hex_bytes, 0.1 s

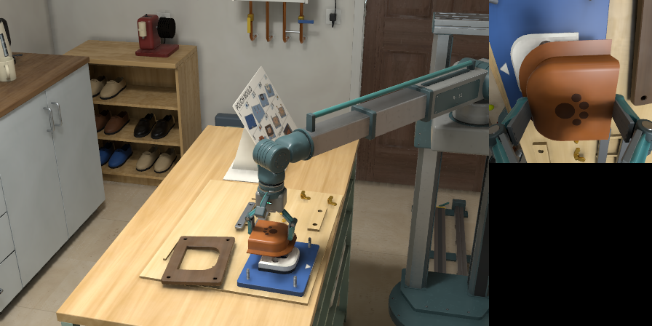R 51 911 1460, -1 100 1, -96 -1 28, 92. Base. Camera 996, -1 43 90, 100 2 0

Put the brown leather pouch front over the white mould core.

8377BC82C800800800157800800800
